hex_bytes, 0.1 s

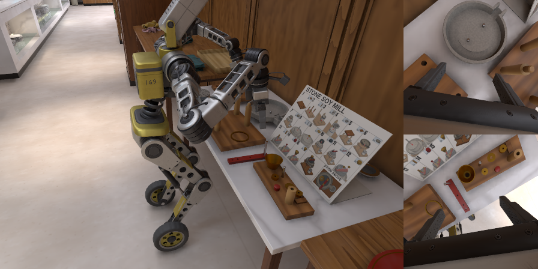R 210 446 816, 18 98 -1, -5 0 -100, 110. L 246 533 1378, 39 86 -32, -64 0 -77, 95. Base. Camera 697, 0 54 84, 100 -1 0

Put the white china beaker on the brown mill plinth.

8008008008008008000007C569E81A8947FB700237800800800
